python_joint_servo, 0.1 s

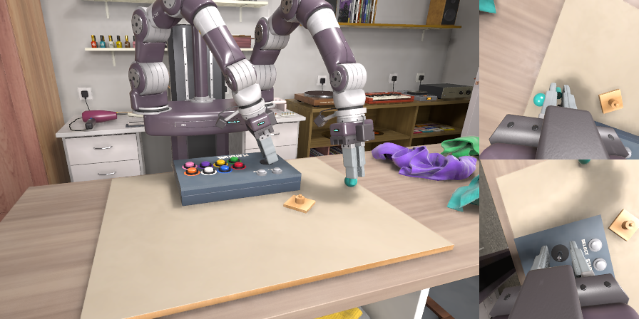R joints -33 15 42 83 33 32 -80, 406 104 80, 3 36 -93, 100 -8 0, 42. L joints 8 32 20 85 -2 27 6, 559 265 72, 25 6 -97, 21 -98 0, 13. Torso joints 684. Base. Camera 1133 -192 353, -90 26 -34, 28 96 0
right.servo_j([-0.569, 0.253, 0.736, 1.443, 0.572, 0.550, -1.390])
right.gripper.move(0.042)
left.servo_j([0.143, 0.563, 0.348, 1.488, -0.042, 0.476, 0.104])
left.gripper.move(0.013)
torso.move(0.684)
base.move(0.000, 0.000, 0.000)

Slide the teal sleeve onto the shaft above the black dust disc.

right.servo_j([-0.551, 0.213, 0.710, 1.489, 0.506, 0.571, -1.302])
left.servo_j([0.091, 0.461, 0.377, 1.590, -0.070, 0.452, 0.178])
left.gripper.move(0.000)
